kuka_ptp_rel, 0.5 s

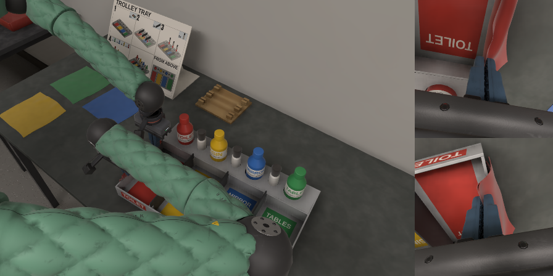R joints 67 49 -99 132 50 -78 83, 529 -128 88, 17 5 -98, -10 99 4, 3. L joints 86 14 -112 99 82 -70 93, 667 -117 85, -1 4 -100, -9 99 4, 2. Torso joints 795. Base. Camera 207 -701 922, 52 41 -75, 62 -79 0

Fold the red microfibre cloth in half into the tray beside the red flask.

R: PTP_REL {A1 -1.26, A2 4.15, A3 0.04, A4 -0.74, A5 0.09, A6 5.09, A7 -3.58}
R: GRIP(4.4)
L: PTP_REL {A1 -0.91, A2 -4.10, A3 -0.39, A4 -4.17, A5 0.90, A6 -1.47, A7 -0.01}
L: GRIP(4.1)
